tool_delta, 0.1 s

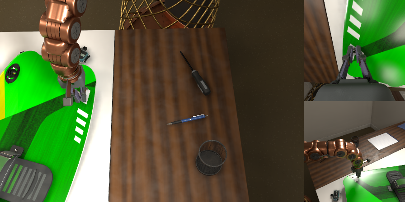R -240 1005 534, 5 100 -8, -100 4 -8, 8. Camera 1082, -1 89 46, 100 1 0

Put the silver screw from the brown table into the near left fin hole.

R499499502500500500492
